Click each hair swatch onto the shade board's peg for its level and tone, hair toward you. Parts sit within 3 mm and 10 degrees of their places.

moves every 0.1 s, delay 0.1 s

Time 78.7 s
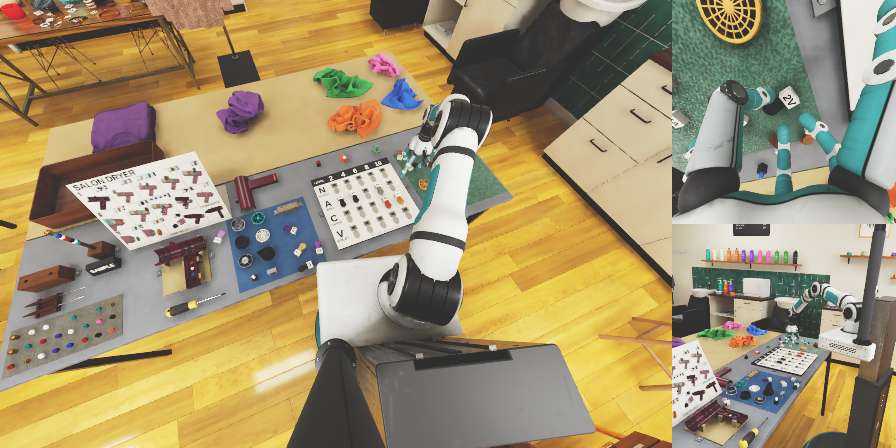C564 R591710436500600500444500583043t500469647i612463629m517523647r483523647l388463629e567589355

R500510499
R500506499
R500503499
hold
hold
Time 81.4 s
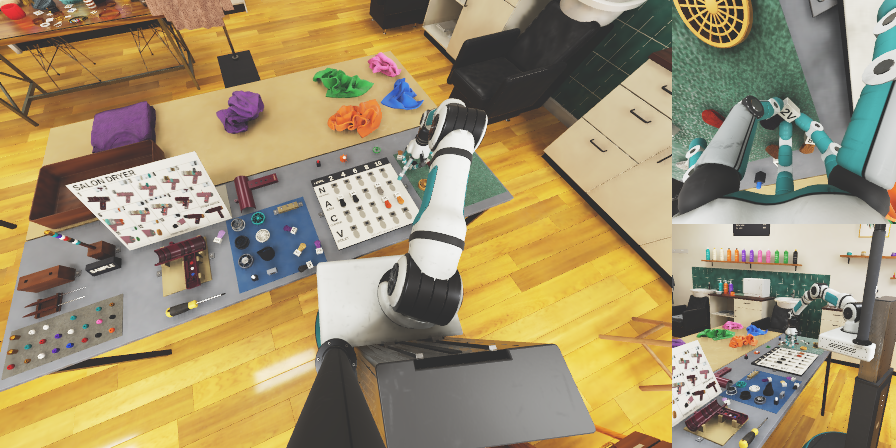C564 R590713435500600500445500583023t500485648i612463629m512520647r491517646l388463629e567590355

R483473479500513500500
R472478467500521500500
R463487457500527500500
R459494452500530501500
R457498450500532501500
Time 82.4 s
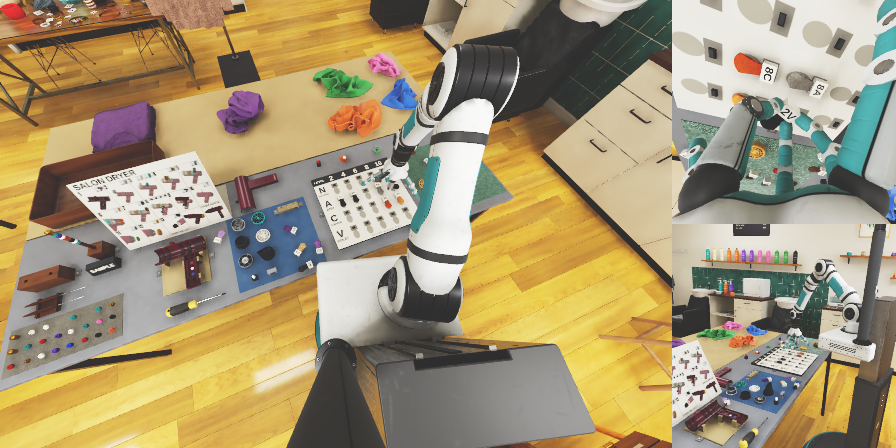C564 R556701395501600501531499595023t500485648i612463629m512520647r491518646l388463629e550553338

R457500450499532501500
R458500450499532500500
R458500449500533500500
R458500450500532501500
R464500457500527501500
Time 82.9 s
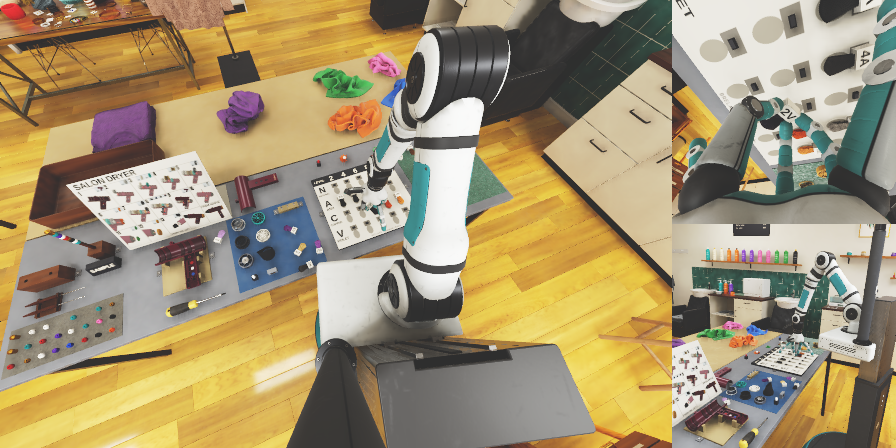C564 R535701371501600500576499565023t500485648i612463629m512520647r491518646l388463629e537544329

R472501467500522501500
R482502477499515501500
R490503486499509501500
R496502494500505501500
hold
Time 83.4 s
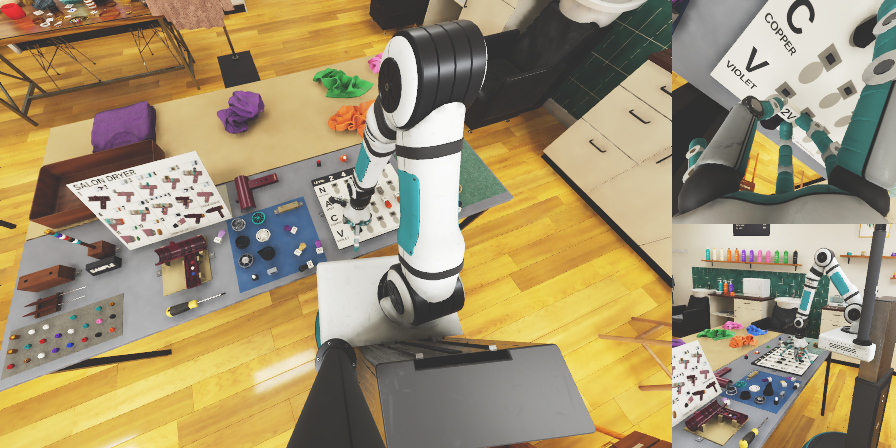C564 R519702352501600500596499529023t500485648i612463629m512520647r491518646l388463629e528542324

hold
hold
hold
R501499499
hold
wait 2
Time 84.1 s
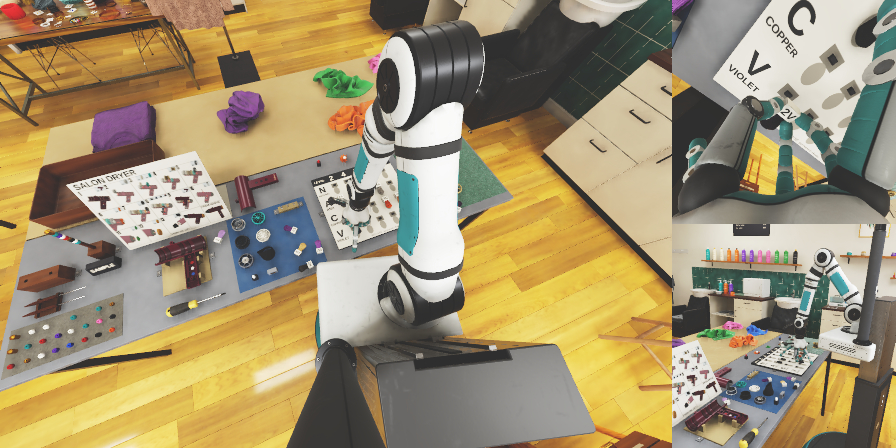C564 R518703352500600500596500527023t500485648i612463629m512520648r491518646l388463629e527542324

R502507499499501500500
R502514499499502499500
R501516500499502499500
R501513500
R501510499
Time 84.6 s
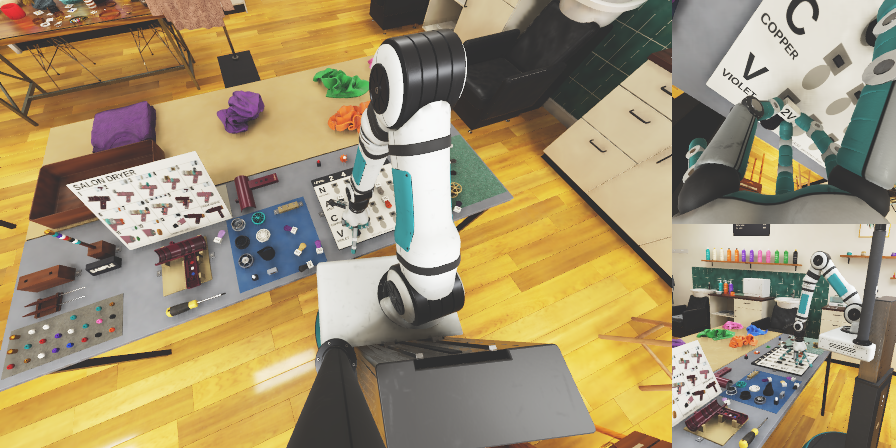C564 R519708352501600498597499525023t500485648i612463629m512520648r491518646l388463629e526546328

R501506499
R501505499
R501505499
R501507499
R501509499
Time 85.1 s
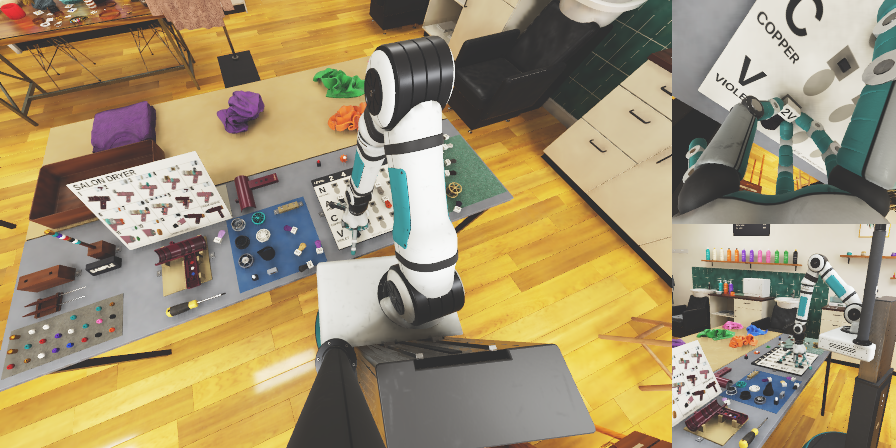C564 R519712352501600498597499525023t500485648i612463629m513520648r491518646l388463629e525549332

R501513499
R501516498
R501516498
R502514499
R502508499
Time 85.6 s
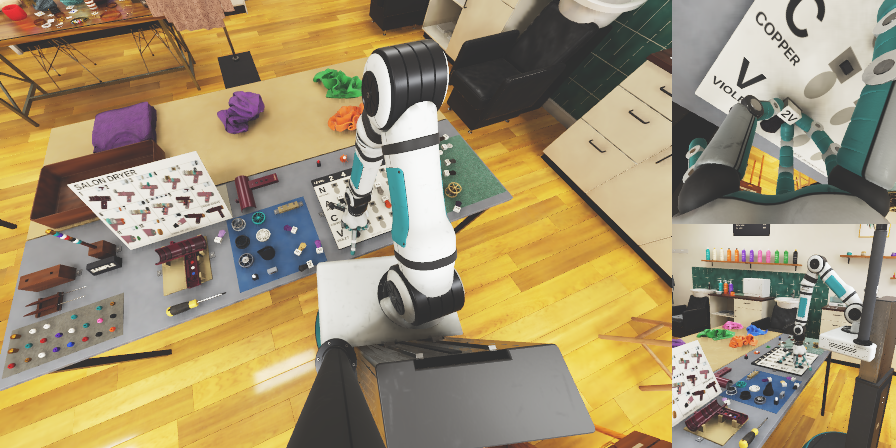C564 R518714353501600499597499525022t500486648i612463629m512520647r492518644l388463629e524551335

R502501499
R502498498
R502497498
R501497498
R501497499
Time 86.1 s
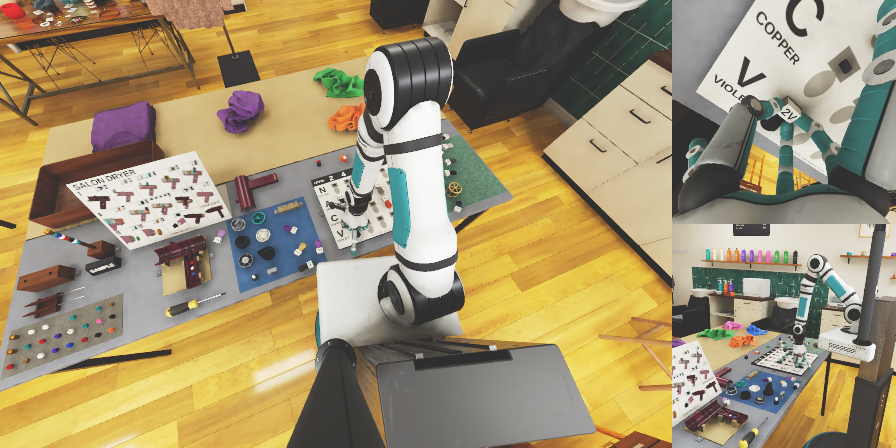C564 R519712352501600499597499525022t500485648i612463629m513520647r492518645l388463629e525550332

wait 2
Rt500496497m504506500r495507499
Rt500488498m506508500
Rt500488498m505507499r495507499
Rt500487497m504505500r493509500
Rt500489500m500499500r495503502
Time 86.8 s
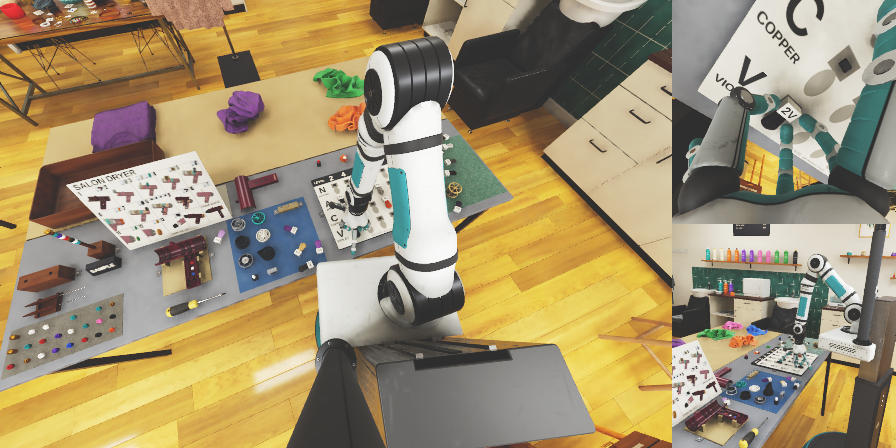C564 R519712352501600498597499525037t500476646i612463629m517526647r488523644l388463629e525550332

Rt500495501m499497500r497500502
Rt500499502m499496500r499497502
Rr500497501
hold
hold
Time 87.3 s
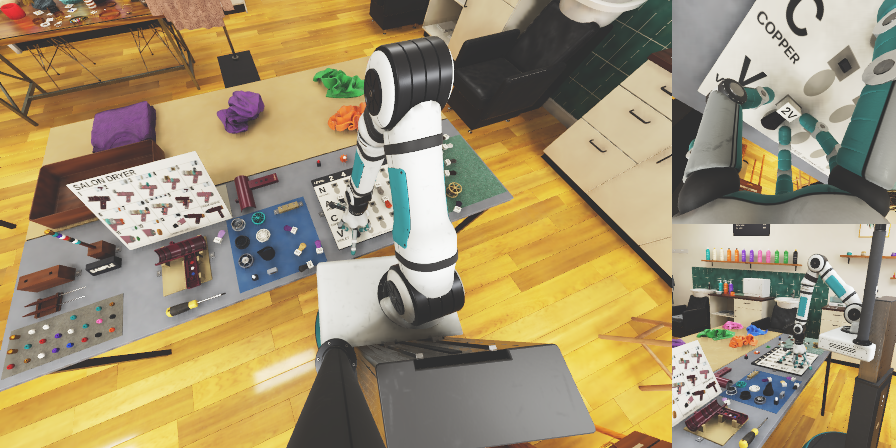C564 R519712352501600498597499525044t500469646i612463629m517523647r483524646l388463629e525550332

Rt500501500r500499500
hold
R501498499
R501494499
R500488499
R496481499500498500500
R489478498500494500500
R474481498500488500500
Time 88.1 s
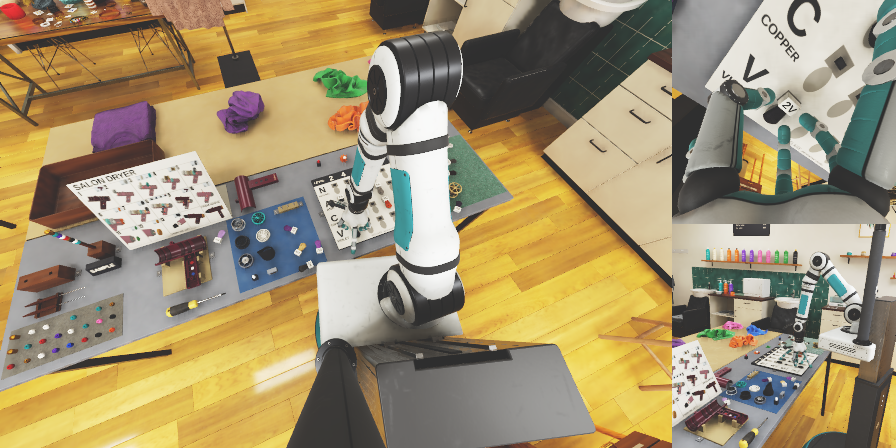C564 R518707351501600498597499526042t500470646i612463629m517523647r483523646l388463629e525546328

R460486498500482500500
R449492498500477501500
R444497497500473501500
R442499497500472501500
R441499497500473501500
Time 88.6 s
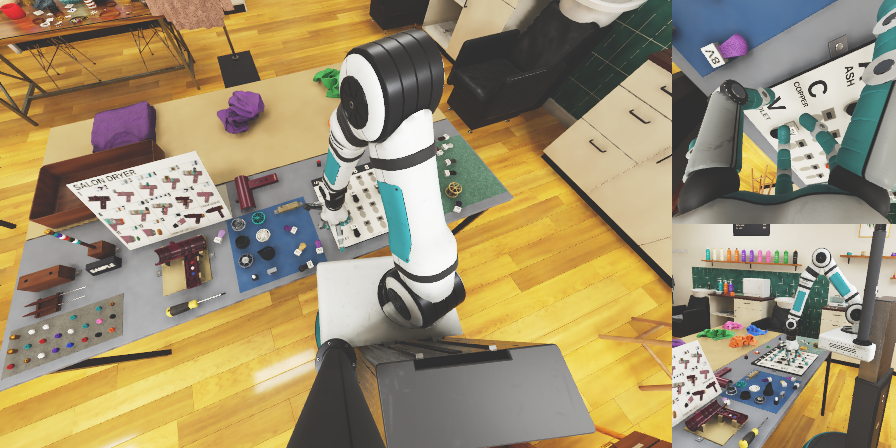C564 R495701351502600499581499558042t500470646i612463629m517523647r483523646l388463629e514543320

R441500497500473502500
R443501496500473502500
R451502497500477501500
R461504498500482501500
R475505499500488501500
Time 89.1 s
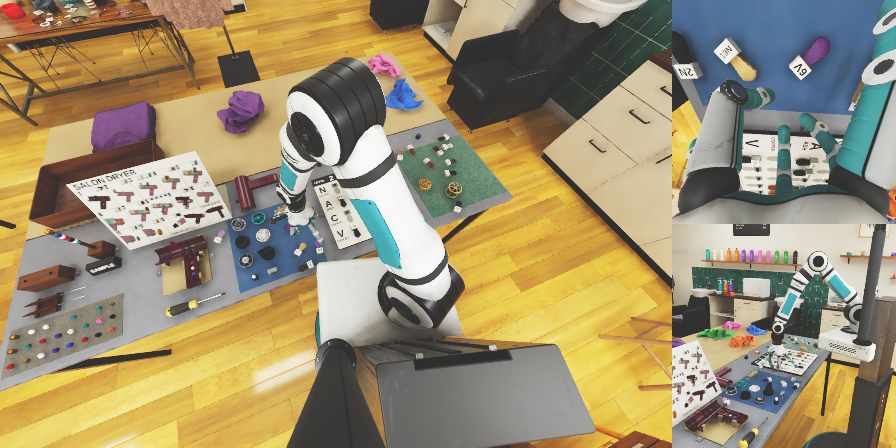C564 R465702349501600500544499590042t500470646i612463629m517523647r483523646l388463629e499549316

R487505499500494501500
R496503499500498501500
R500501499
hold
hold
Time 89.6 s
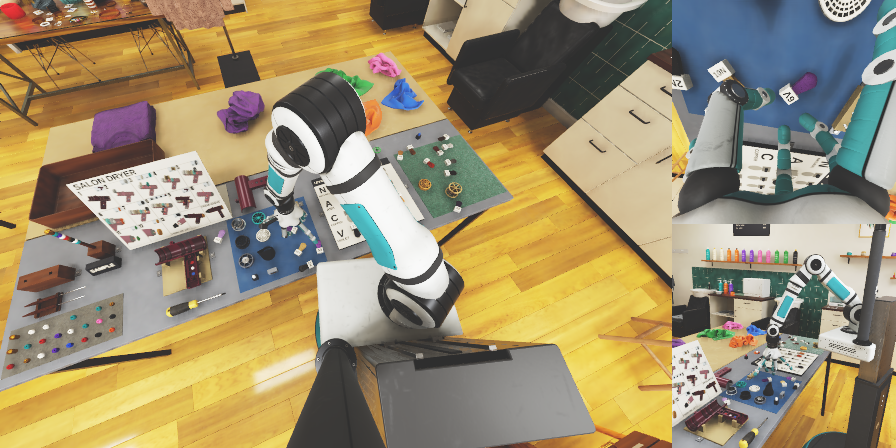C564 R457704349501600500533500594042t500470646i612463629m517523647r483523646l388463629e495553316

hold
R497507502
R494515504
R494519504
R497517502
R499514500
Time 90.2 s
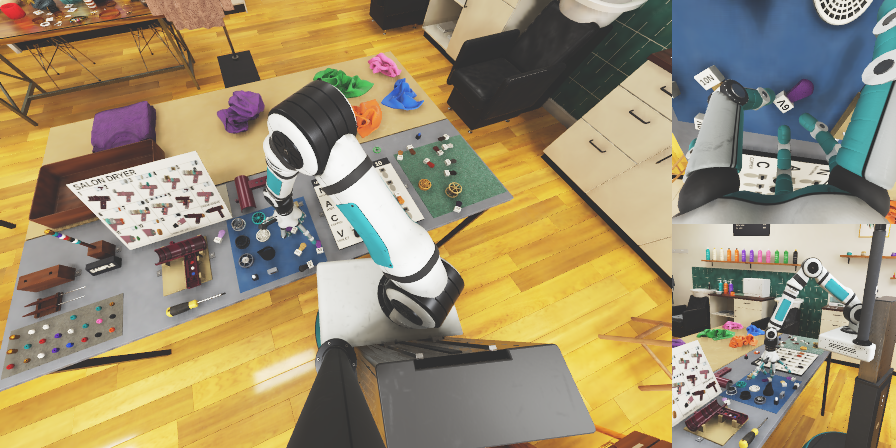C564 R455710350501600500533500594042t500470646i612463629m517523647r483523646l388463629e492557319

R500510499
R501506500
hold
R501500499
hold
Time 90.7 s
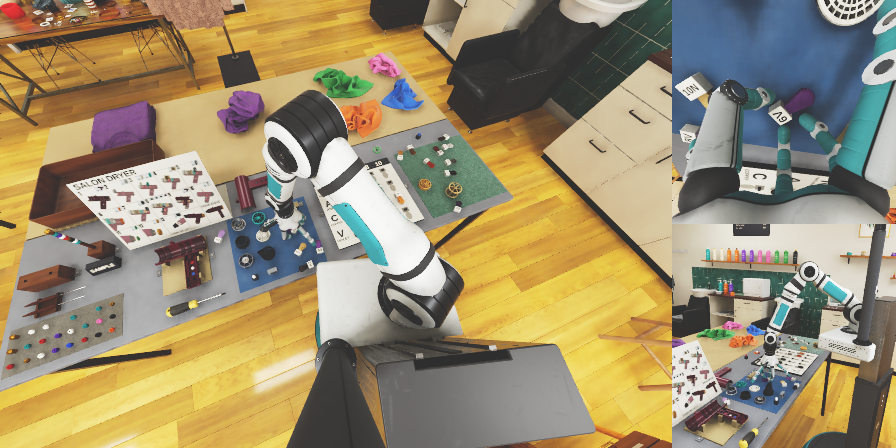C564 R454715351500600500533500594042t500470646i612463629m517523647r483523646l388463629e489561321

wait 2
Rt500513503m494493501r505492501
Rt500518499m491488496r508488497
Rt500521496m491487495r509488496
Rt500527487m490486492r511486492
Rt500527486m490486491r511484490
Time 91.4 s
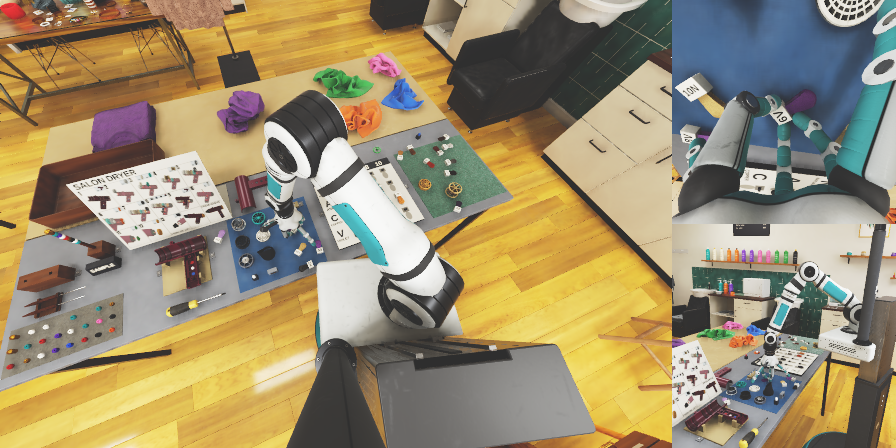C564 R454715351500600500533500594024t500481648i612463629m511515646r487518647l388463629e489561320

Rt500528485m490484489
Rt500529482
Rr509482489
Rm491482488
Rt500527482r509480489
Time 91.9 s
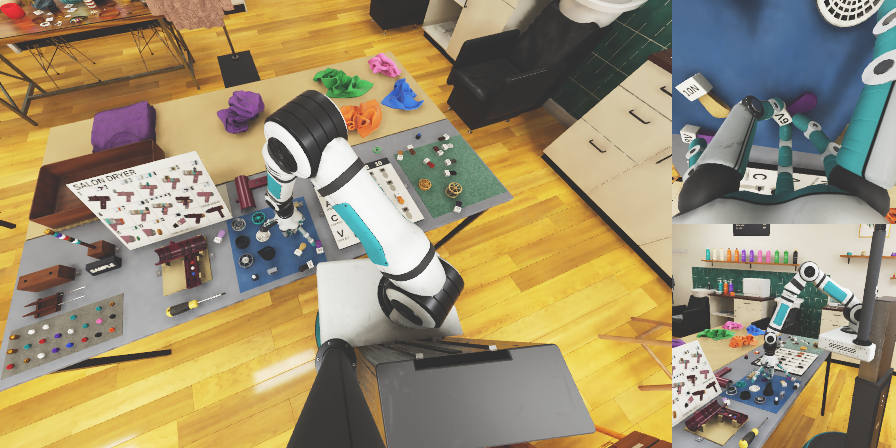C564 R454715351500600500533500594023t500486648i612463629m510518646r488521648l388463629e489561320

hold
hold
R501493499
R502486500500499500500
R505478500500497501500
R511472501500493501500
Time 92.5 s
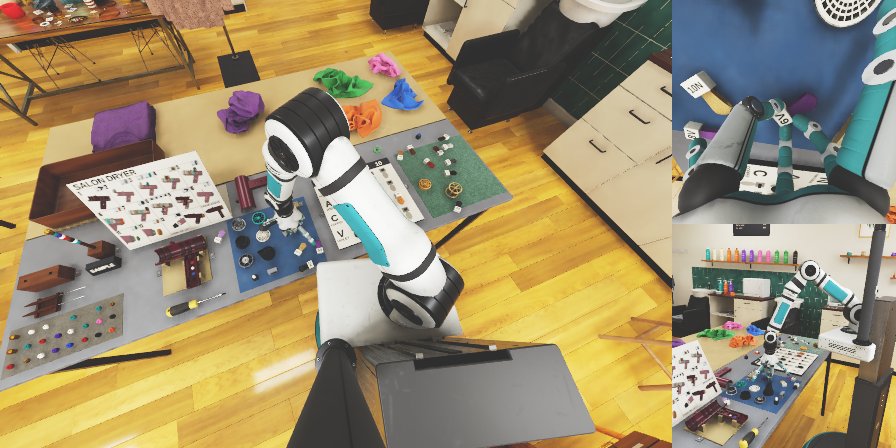C564 R454713351500600500533500595023t500486648i612463629m510518646r488521648l388463629e491559320

R527473502500482500500
R542479504501471499500
R550488506501465500500
R552495507500464500500
R553498506500463500500
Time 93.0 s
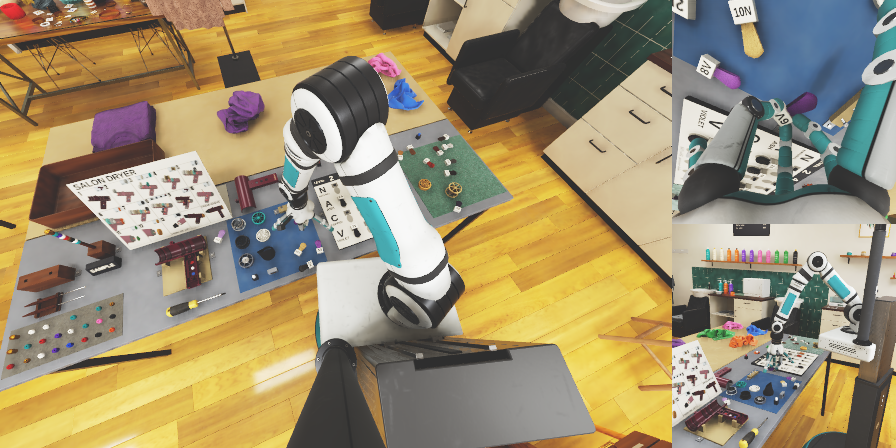C564 R470701353499600501494499600023t500486648i612463629m510518646r488521648l388463629e503548318

R552499506501463500500
R551499506501464500500
R550499506501464499500
R549499506500464499500
R549499505500465500500
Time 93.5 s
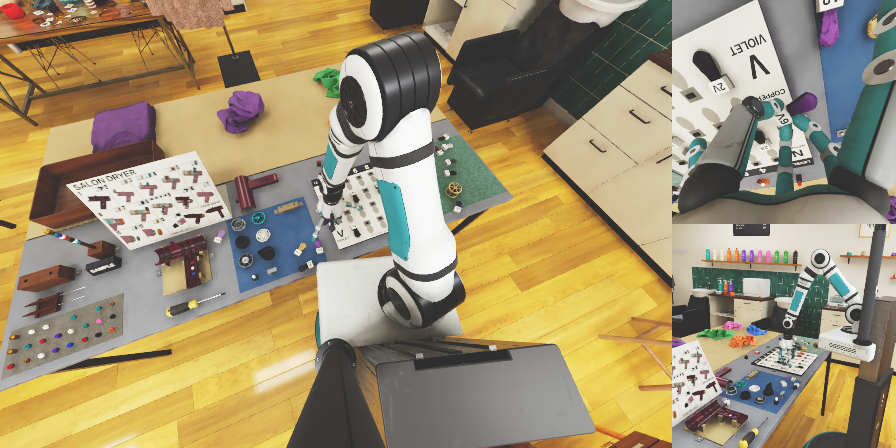C564 R498701357498600501433498574023t500486648i612463629m510518646r488521648l388463629e517544322

R549499505500466500500
R548500506501466500500
R547500506501466500500
R548500506500465499500
R549499506500465499500
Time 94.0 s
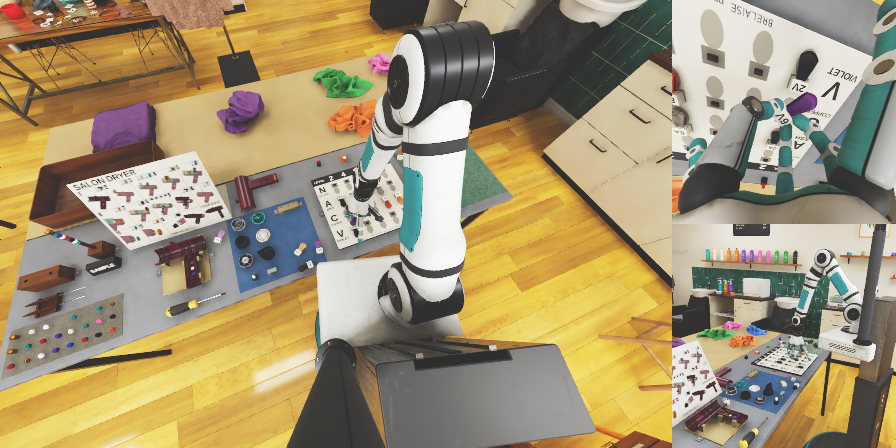C564 R523701360497600500402497519023t500486648i612463629m510518646r488521648l388463629e533543326

R547500506500467500500
R543501505500469500500
R533502503500476499500
R522503502501485499500
R511502501501492499500
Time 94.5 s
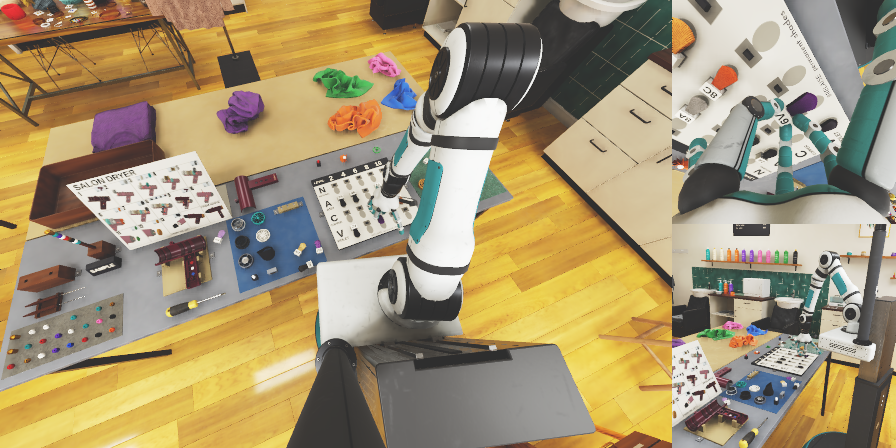C564 R546702363498600498407497463023t500486648i612463629m510518646r488521648l388463629e546544329

hold
hold
hold
hold
R501507499500499501500
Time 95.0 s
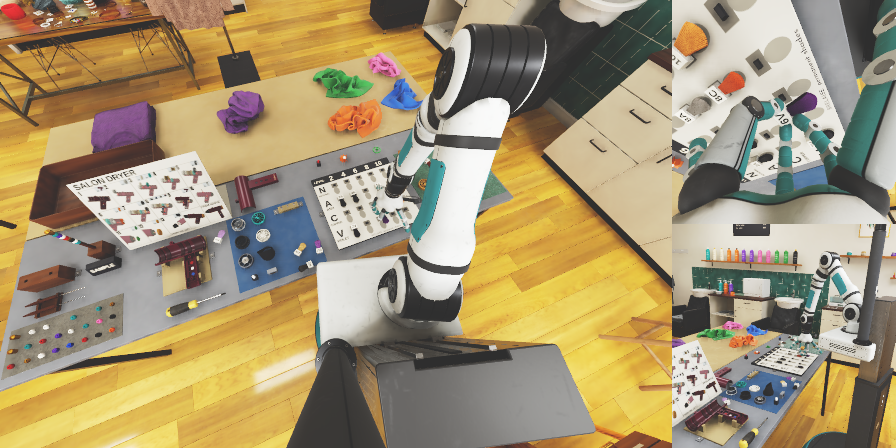C564 R549702364499600498410498456023t500486648i612463629m510518646r488521648l388463629e547544329

R502514500500497502500
R502517500
R501514499
R500510499
R500506499
